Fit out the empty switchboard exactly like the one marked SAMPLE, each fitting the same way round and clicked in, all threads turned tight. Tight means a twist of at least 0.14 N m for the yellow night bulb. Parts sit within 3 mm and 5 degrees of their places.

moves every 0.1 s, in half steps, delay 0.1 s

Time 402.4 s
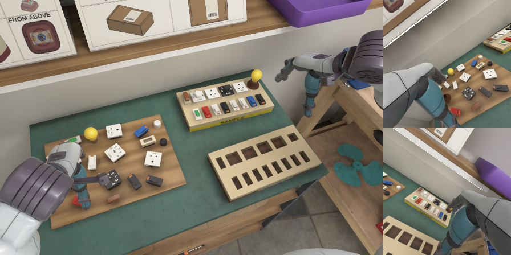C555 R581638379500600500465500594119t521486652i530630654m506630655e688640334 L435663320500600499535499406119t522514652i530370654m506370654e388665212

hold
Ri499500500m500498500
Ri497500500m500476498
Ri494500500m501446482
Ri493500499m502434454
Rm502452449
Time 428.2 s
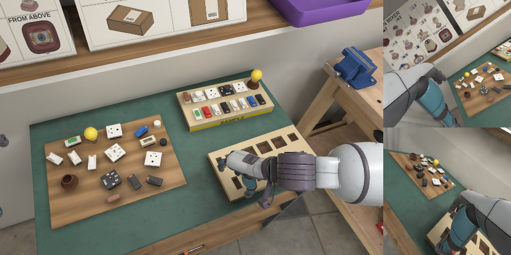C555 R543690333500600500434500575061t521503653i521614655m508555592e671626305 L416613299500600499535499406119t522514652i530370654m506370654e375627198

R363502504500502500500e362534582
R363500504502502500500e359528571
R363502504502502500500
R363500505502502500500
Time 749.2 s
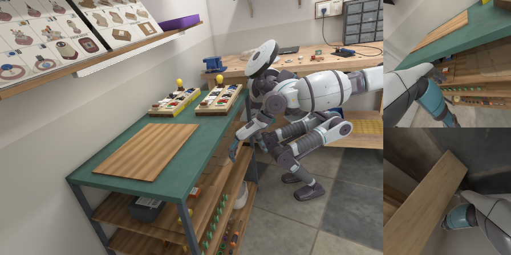C525 R497803782518441579512581558105t530558650i538677619m507689626e557739696 L532645467500600500600500509119t522514652i530370654m506370654e671582461

Rm498503498
Rm496499502
Rm495499502
Rm496501499
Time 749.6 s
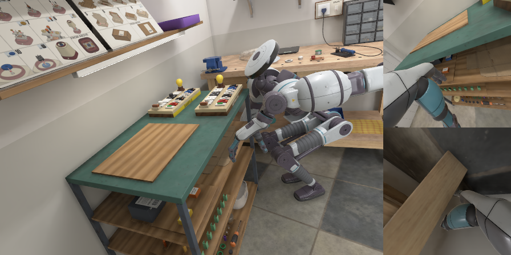C525 R497803782518441579513581558105t530558650i538677619m506689627e557739695 L532645467500600500600500509119t522514652i530370654m506370654e671582461

R499500498m498503497
R499502496m502505494
R499504493m505506492
R498504491m508506491
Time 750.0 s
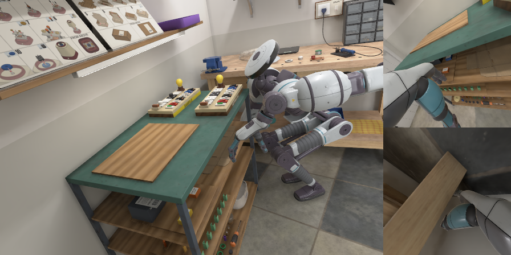C525 R496803781518441579512581557105t530558650i538677619m503688628e557739695 L532645467500600500600500509119t522514652i530370654m506370654e672582461

R497504487m509506491
R496504483m507508489
R496504480m502507492
R494504478m496504496
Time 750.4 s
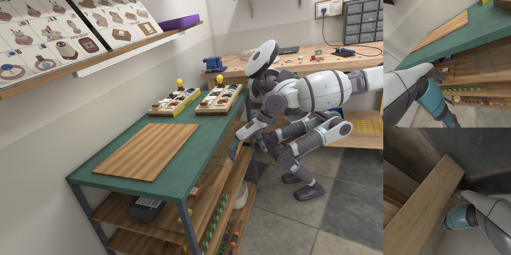C525 R496803779518441579512581558105t530558650i538677619m511688626e557740694 L532645467500600500600500509119t522514652i530370654m506370654e671582461

R492506475m489502499
R491506474m487501499
R491502474m487502498
R493502474m493504495
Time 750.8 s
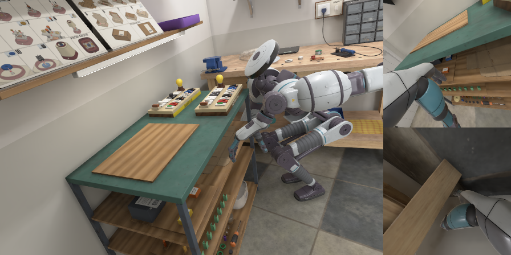C525 R494803774518441579513581558105t530558650i538677619m503688628e556740692 L532645467500600500600500509119t522514652i530370654m506370654e672582461

R493502477m501506493
R493504477m512505494
R492504475m513505494
R493504474m513505493
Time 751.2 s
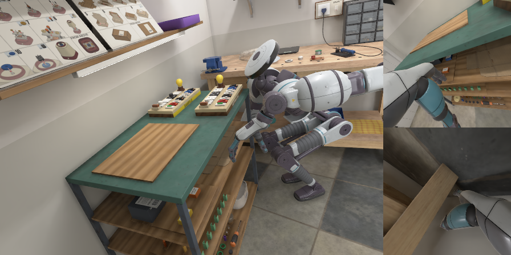C525 R493803769518441579512581558105t530558650i538677619m501689627e556741690 L532645467500600500600500509119t522514652i530370654m506370654e671582461

R492502475m512504493
R493504474m507504493
R496504474497496500500m499505493
R499504477497492500500m488507492
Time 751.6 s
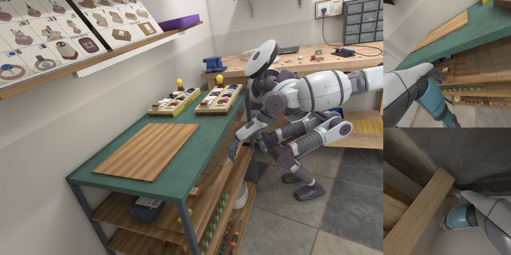C525 R491803765518441579512581558105t530558650i538677619m515688626e556741687 L532645467500600500600500509119t522514652i530370654m506370654e671582461

R502504477497490500500m487505495
R500504476498490501500m487503498
R499504474500490500500m488501499
R499504477499492498500m492502497
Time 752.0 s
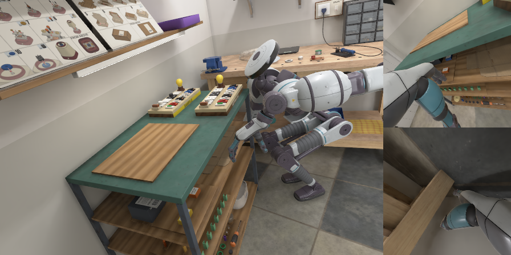C525 R491803759513441580508581558105t530558650i538677619m503688627e563744687 L532645467500600500600500509119t522514652i530370654m506370654e671582461

R500502476497492500500m501504496
R499502477498490501500m512506493
R500504476500490500500m513507492
R500504476499490498500m513505493
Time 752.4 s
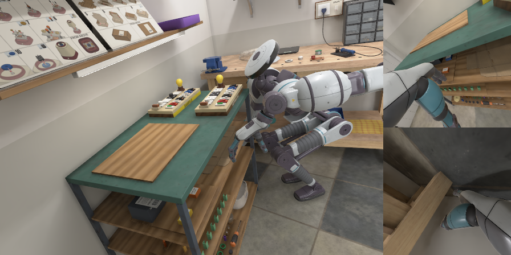C525 R491803755508442581505581558105t530558650i538677619m501688627e568746686 L532645467500600500600500509119t522514652i530370654m506370654e671582461

R502504477499490498500m512504493
R502504477499490498500m507504493
R503504479499490498500m499506492
R506504479497490500500m488507493
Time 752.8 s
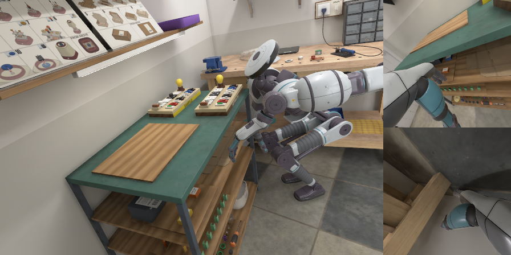C525 R490803750503441581500581559105t530558650i538677619m516688626e573747686 L532645467500600500600500509119t522514652i530370654m506370654e671582461

R508504482497490500500m487504497
R506504482497490500500m487502498
R507504483499488498500m488503495
R504504483499488498500m492505494
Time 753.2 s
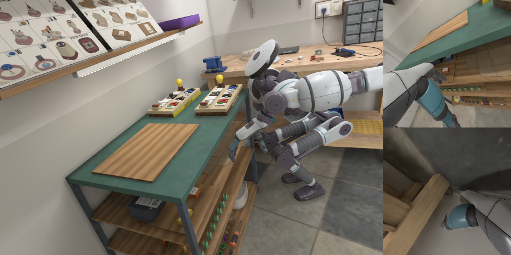C525 R491803747498441581497581559105t530558650i538677619m505689627e579748686 L532645467500600500600500509119t522514652i530370654m506370654e671582461

R507502483499488498500m501506493
R506502482498488501500m511508491
R507506483497488500500m513507491
R505506485499490498500m513505492
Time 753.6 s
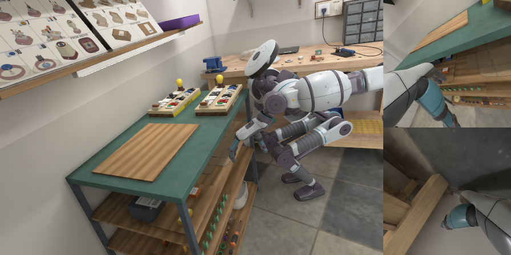C525 R492803743490441580491581558106t530558650i538677619m500689626e586749688 L532645467500600500600500509119t522514652i530370654m506370654e671582461

R505504488499492498500m513504493
R505504490m508505493
Rm500505493
R500502497m490505494
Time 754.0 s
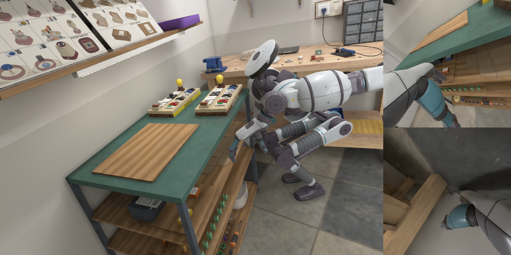C525 R493803740486441580488581558105t530558650i538677619m516689627e589749689 L532645467500600500600500509119t522514652i530370654m506370654e671582461

Rm487505494
Rm487504493
Rm487504493
hold
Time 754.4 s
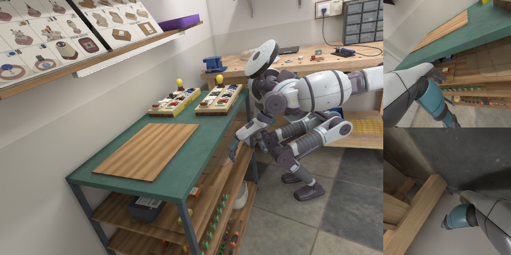C525 R493803740486441579488581558106t530558650i538677619m505689627e589749689 L532645467500600500600500509119t522514652i530370654m506370654e671582461

Rm498505493
Rm508505494
R500500500500500500500m513505494
R500496500m513505494
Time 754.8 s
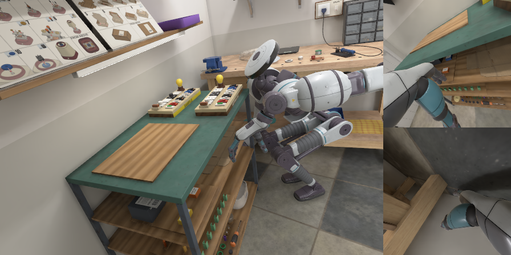C525 R493803740486441580488581557105t530558650i538677619m499688627e589749689 L532645467500600500600500509119t522514652i530370654m506370654e672582461

R500492500499500498500m513505493
R500484500m509504493
R500476500m502504493
R500472503m493505493
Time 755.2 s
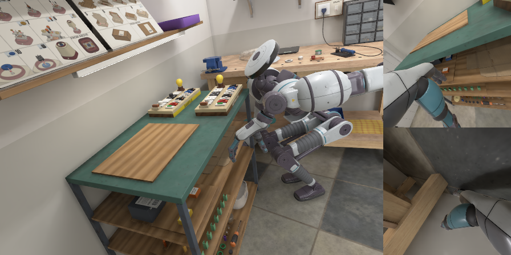C525 R493801740485442580488581557107t530558650i538677619m516692622e591749689 L532645467500600500600500509119t522514652i530370654m506370654e672582461

R500474503m491504495
R504480499499498511500m493502497
R510490494498496525500m497500500
R513494494498494534500
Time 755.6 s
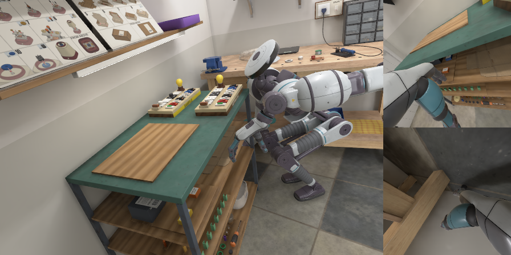C525 R493796740486442580485581556107t530558650i538677619m508693621e594748692 L532645467500600500600500509119t522514652i530370654m506370654e672582461

R512494492496494535500
R512494492498494534500
R513496491498494534500
R515494493498494534500
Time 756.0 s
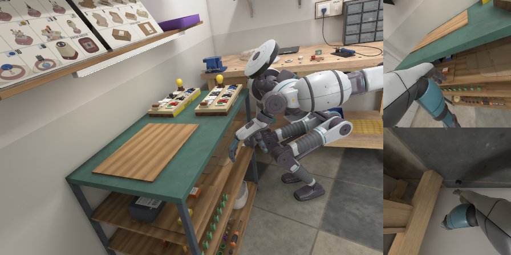C525 R496794738498442581463576553107t530558650i538677619m507692623e598748692 L532645467500600500600500509119t522514652i530370654m506370654e672582461

R515494493498494534500
R515492493498494534500
R515492493498494534500
R515492493498494534500
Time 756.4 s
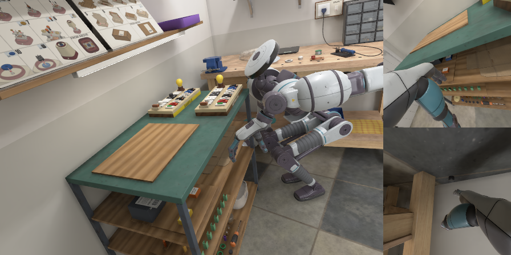C525 R500793737509445583442565549107t530558650i538677619m507692623e602748692 L532645467500600500600500509119t522514652i530370654m506370654e672582461

R515492493498494534500
R515494493498494534500
R515492493498494534500
R515492493498494534500
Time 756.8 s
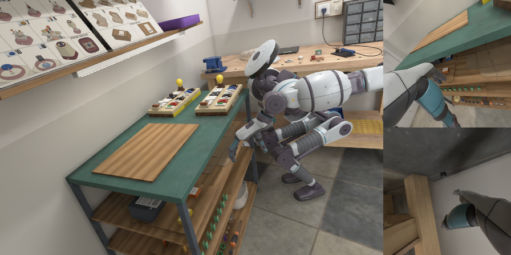C525 R503792735519451585425549545107t530558650i538677619m507692623e606748693 L532645467500600500600500509119t522514652i530370654m506370654e671582461

R516492491499494535500
R516492491498494534500
R518490493498494534500
R516490494498494534500
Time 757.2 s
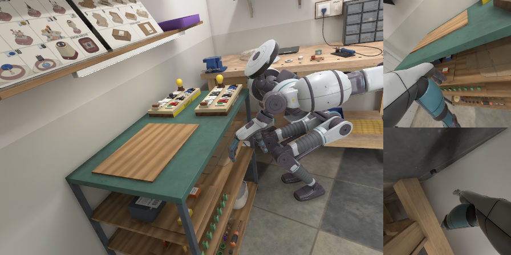C525 R507790733527459587413529540107t530558650i538677619m507692623e610748693 L532645467500600500600500509119t522514652i530370654m506370654e672582461

R516490494498494534500
R518492493498494534500
R519492491499494533500
R516492491498494534500
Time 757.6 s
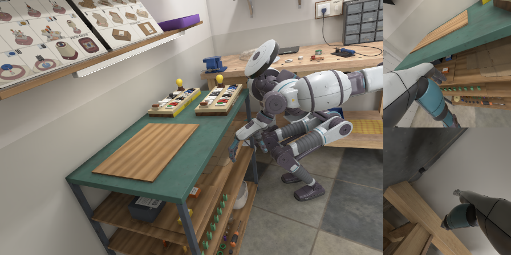C525 R511789732532469589407506535107t530558650i538677619m507692623e614747694 L532645467500600500600500509119t522514652i530370654m506370654e671582461

R518490493498494534500
R519490494498496534500
R520492493499496533500
R512494495498496523500
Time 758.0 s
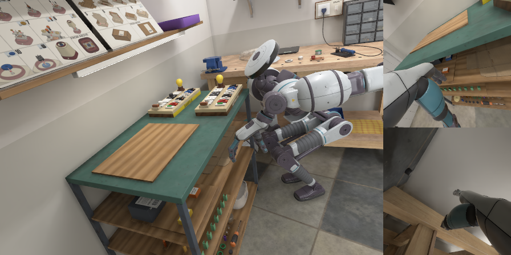C525 R515787731535480592407483532107t530558650i538677619m507692623e618746694 L532645467500600500600500509119t522514652i530370654m506370654e671582461

hold
R500500500
hold
Rt499501500
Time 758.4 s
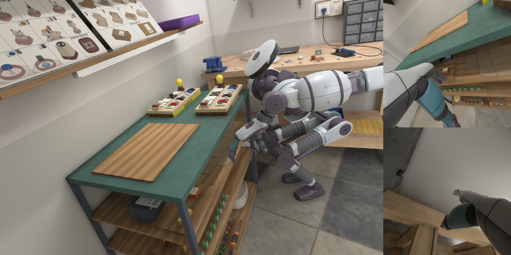C525 R516787730535484592408474530107t530558650i538677619m507692623e619746694 L532645467500600500600500509119t522514652i530370654m506370654e672582461

Rt498497501i499496505m500499500
Rt500479506i499488513m500492509
Rt496457506i497470525m502468524
Rt499441501i497460527m502452525
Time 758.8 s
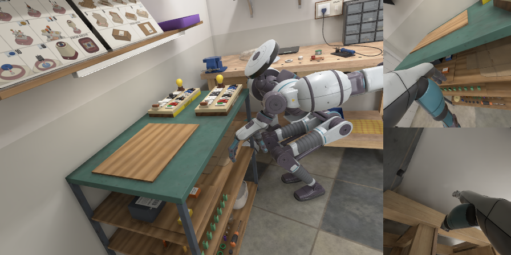C525 R516787730535484592408474530111t529546654i537669629m507685632e619746693 L532645467500600500600500509119t522514652i530370654m506370654e672582461

Rt499450496i498471518m502452517
Rt498469495m501474506
Rt494486497i499492504m500488502
hold
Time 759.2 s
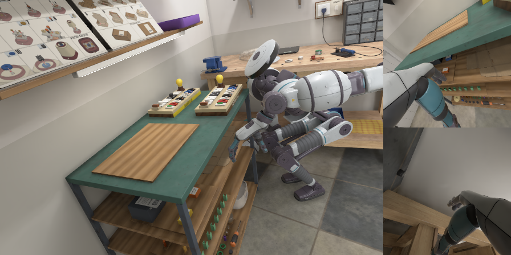C525 R516787730535484592408474530119t527490653i534635652m509634654e619746693 L532645467500600500600500509119t522514652i530370654m506370654e672582461

Rt496504501i500494502m500496500
R500510506492500507500t498509501i500495501m500494500
R498520513481498514500t499512501i500494501m500492500
R493526514472496516500t500511500i500494499m500490500e508496506
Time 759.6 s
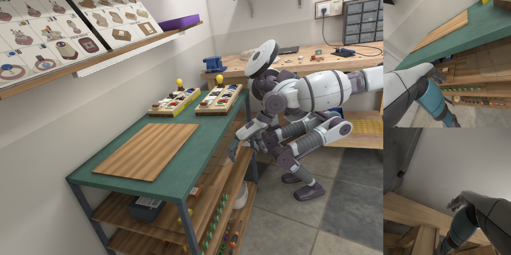C525 R516788731535489593409472531111t521494653i533623656m509627655e619746693 L532645467500600500600500509119t522514652i530370654m506370654e672582461

R492528512470496518500t500510500i501495498m500490500
R489528509469498519500t500510500m500489500
R488528508469496519500t500511500i500496499m500489500
R485526505470496518500t500511500i500493500m500489500
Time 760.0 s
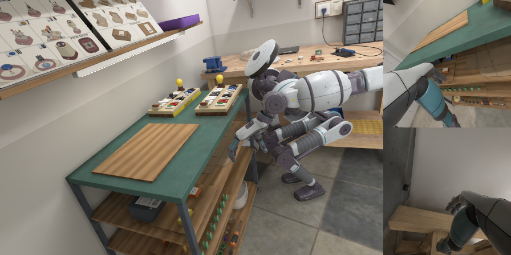C525 R514795733533514593412468536087t521507653i534615655m509614655e621746693 L532645467500600500600500509119t522514652i530370654m506370654e671582461

R486526502470496518500t500510500i500491500m500489500
R485526497470496518500t500509500i500490500m500489500
R483524496470496518500t500507500i500489500m500489500
R481522493472496519500t500501500i500489500m500495500
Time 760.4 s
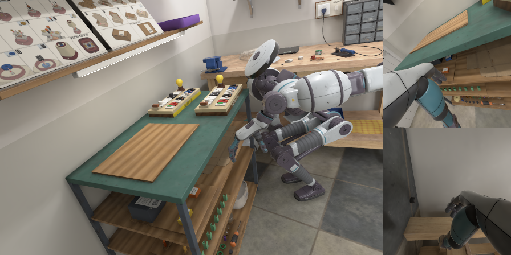C525 R511801733528535589415465540065t521518654i534606655m509602655e623745693 L532645467500600500600500509119t522514652i530370654m506370654e671582461

R478520490472496519500t500501500i500495500m500495500
R478520487470496518500t500502500i500495500
R477518486470496518500t500503499i500498500m500497499
R476516484470498518500t500499500i500499500m500499500
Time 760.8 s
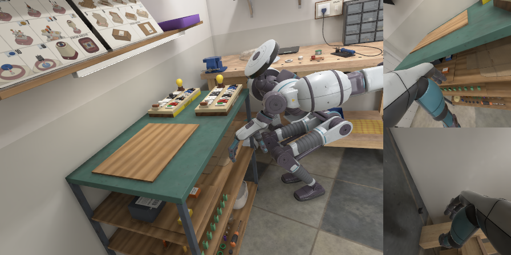C525 R506807730518559579420463547052t521522654i534596655m509594655e625745692 L532645467500600500600500509119t522514652i530370654m506370654e671582461

R474512480470498518500t500501500i500499500m500499500e507498505
R473510478472496519500t500500501i500498500m500501500
R473508478472496519500t500501500
R472506477470496518500
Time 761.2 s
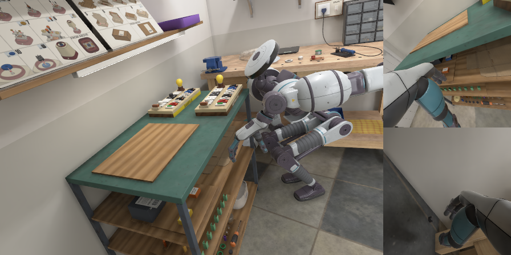C525 R499811725508576564423463553050t521523654i534594655m509593654e626745692 L532645467500600500600500509119t522514652i530370654m506370654e671583461

R472504477470496518500
R480508501473506515500
R490512535477518510500
R493516553480522507500
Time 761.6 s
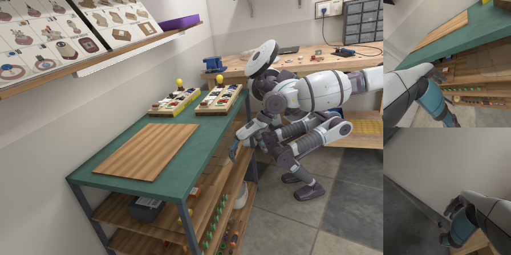C525 R494813723499588547429466562050t521523653i534593655m509594654e626745692 L532645467500600500600500509119t522514652i530370654m506370654e672583461

R493516553481524506500e476504503
R494516551481524506500
R494516551481524506500
R492516549480526504500
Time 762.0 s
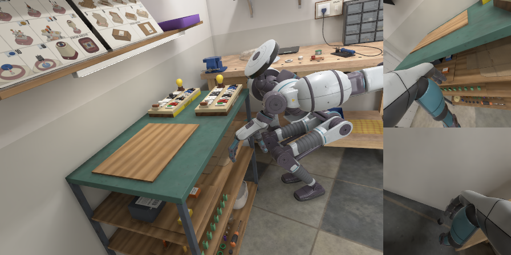C525 R493816733502593535441473576050t521523653i534593655m509594654e621746692 L532645467500600500600500509119t522514652i530370654m506370654e672582461

R492514546480526504500
R490514543481524506500
R490514543481524506500
R489512542481524506500
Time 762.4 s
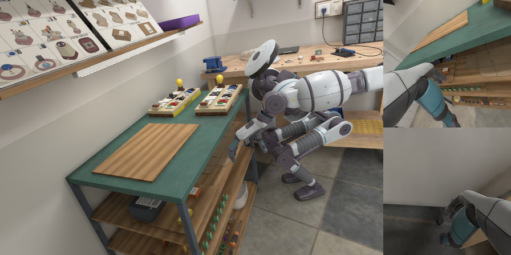C525 R491820743504598518459485590050t521523653i534593655m509594654e614748690 L532645467500600500600500509119t522514652i530370654m506370654e672582461

R487512540481524506500
R485512537483524504500e456502507
R485510534481524503500
R490508525487516503500
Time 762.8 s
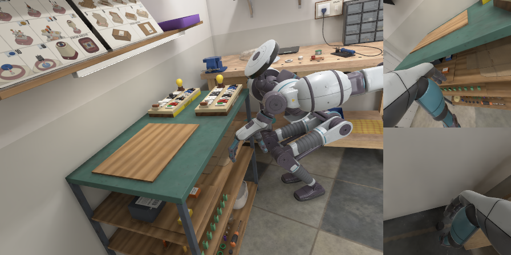C525 R488823751502600503476497597050t521523653i534593655m509594654e605749691 L532645467500600500600500509119t522514652i530370654m506370654e672583461

hold
hold
hold
hold
R497512497t500503500i500497500m500498500
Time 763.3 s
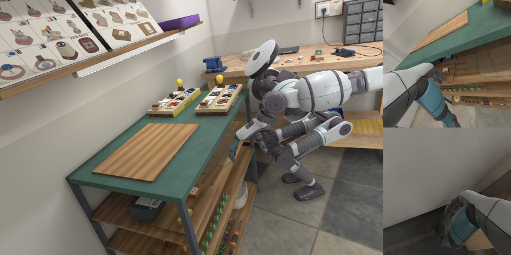C525 R487824753500600499481501598050t521523653i534593655m509594654e601749691 L532645467500600500600500509119t522514652i530370654m506370654e672583461

R498522494t500501500i500499500m501500500
R498528494t500508499i500496500m500496500
R497526497t500501500i500499500m500499500
R500522500t500501500i500499500
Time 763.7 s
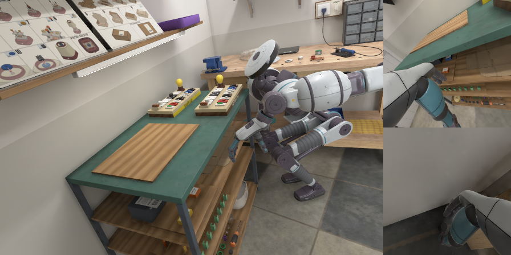C525 R487828753501600499481501598046t522525653i534591655m509592654e600749690 L532645467500600500600500509119t522514652i530370654m506370654e671583461

R500518500t501510498i499494499m500495499
R502512499t499500500i500499500m500499500
R502506499t500503500i500498500m500498500
Rt499494501i500503501m500501501
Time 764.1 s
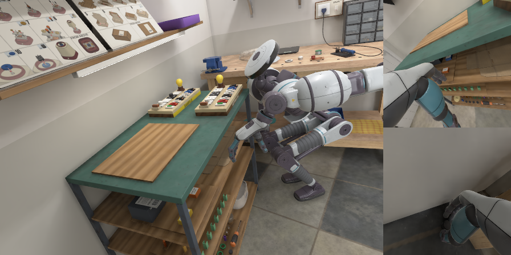C525 R486832753501600499481501598035t522532652i533586654m509588654e599749690 L532645467500600500600500509119t522514652i530370654m506370654e672583461

Ri500502500
hold
Rt500499500
hold
R500502500
R500506500
R500506500
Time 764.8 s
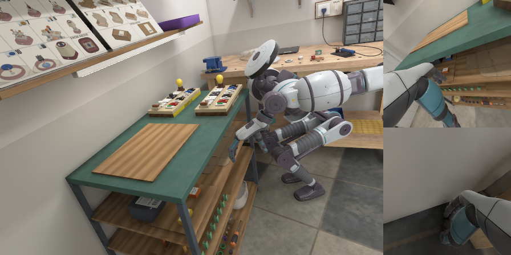C525 R487832753501600499481501598042t521527653i533589654m509589655e599749690 L532645467500600500600500509119t522514652i530370654m506370654e672583461

R500506500
R500506500
R500506500
R500500500
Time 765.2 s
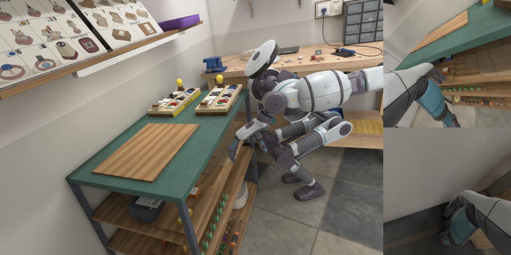C525 R487833753500600499481501598042t521527653i533589654m509589655e598749690 L532645467500600500600500509119t522514652i530370654m506370654e672583461

hold
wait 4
R500500500503500500500t500502500i500498500m500497500
R501502502507500502500t500506500i500495500m500494500
Rt500509500i500492500m500491500
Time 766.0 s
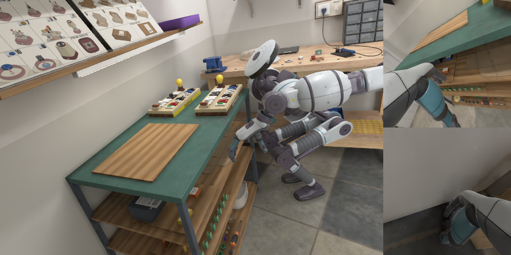C525 R487833753500600500481500598041t521527653i533589654m509589655e598749690 L532645467500600500600500509119t522514652i530370654m506370654e672583461

Rt500511500i500490500m500489500
Rt500510500i500490500m500494500
Rt501504500i500495500m500495500
R501502502t501501499i500501500m500498499
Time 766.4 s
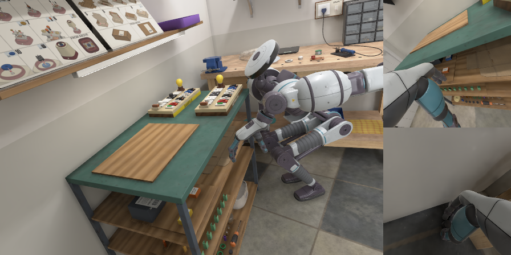C525 R487833753500600502481498598022t521535654i533578655m509578655e599749689 L532645467500600500600500509119t522514652i530370654m506370654e672583461

Rt501505498i500500499m500496498
Rt501509498i500498499m500495498
Rt500510498i500497499
hold
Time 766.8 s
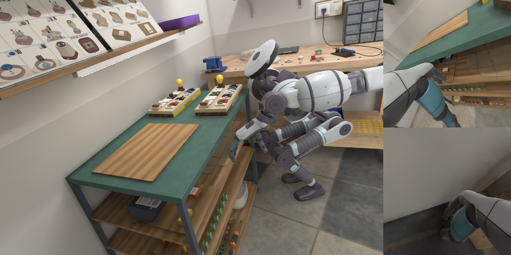C525 R487833753500600502481498598021t522536653i534577654m509577655e599749689 L532645467500600500600500509119t522514652i530370654m506370654e671583461

Rt500509498i499497499m499494498
R500498500
R500494500
R500488500
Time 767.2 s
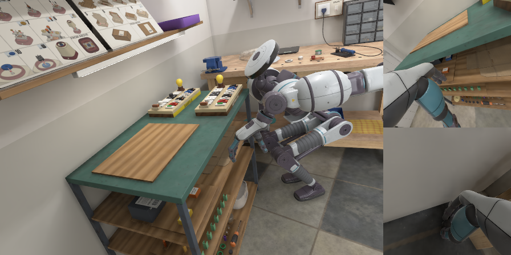C525 R487833753500600502481498598020t522537653i533577654m509577655e599749689 L532645467500600500600500509119t522514652i530370654m506370654e672583461

R498482501
R498478501
R500476500
R500476500
